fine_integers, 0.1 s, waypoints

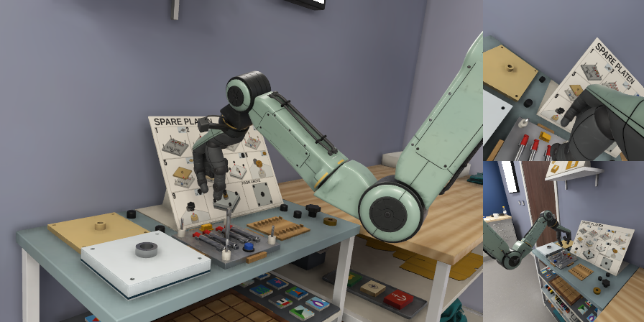R 632 125 126, -2 -11 -99, 99 -11 -1, 21, tips 19 28 149, 20 84 150, 8 52 89, -13 48 79. Base. Camera -92 691 377, 73 -66 -19, -65 -75 9
63221,12540,12565,22817,20483,-1414,2063,1907,2829,14868,1995,8379,15023,798,5226,8940,-1331,4847,7941,0,0,0

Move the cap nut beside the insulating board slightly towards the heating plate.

67757,16108,11619,19508,21800,-2048,2055,1922,2810,14871,1914,8416,15015,788,5228,8933,-1330,4803,7926,50,0,1
